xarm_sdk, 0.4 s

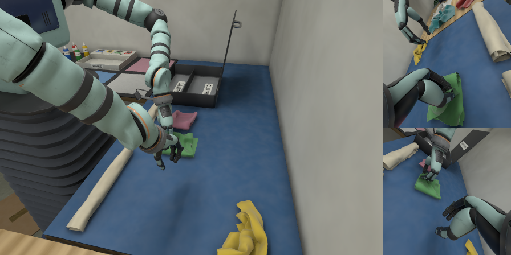R 490 -121 102, 0 0 -100, 41 91 0, 26, tips 13 20 105, 18 59 106, 3 58 105. L 411 61 40, -10 12 -99, -62 77 16, 0, tips 13 -36 102, 18 -47 104, 3 -47 104. Base. Camera 662 -528 527, -21 79 -58, 97 25 0
right.set_servo_cartesian([489.6, -120.7, 102.1, 179.9, 0.2, 156.0])
right.set_gripper_position(277)
right.move_thumb(12.7, 19.8, 104.6)
right.move_index(17.5, 58.8, 105.7)
right.move_middle(3.4, 58.4, 105.1)
left.set_servo_cartesian([411.0, 61.4, 40.1, 170.9, 0.1, -140.8])
left.set_gripper_position(0)
left.move_thumb(13.3, -35.9, 102.1)
left.move_index(18.1, -47.0, 104.1)
left.move_middle(3.1, -47.4, 104.0)
base.move(0.0, 0.0, 0.0)

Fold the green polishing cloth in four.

right.set_servo_cartesian([489.6, -120.6, 102.1, 179.9, 0.2, 156.1])
right.move_thumb(12.9, 19.9, 104.6)
right.move_middle(3.3, 58.6, 104.7)
left.set_servo_cartesian([411.3, 75.2, 30.6, 168.2, -0.1, -142.2])
left.move_thumb(14.0, -42.0, 99.9)
left.move_index(17.6, -41.4, 101.9)
left.move_middle(3.2, -45.7, 103.3)
base.move(-0.1, 0.0, 0.0)
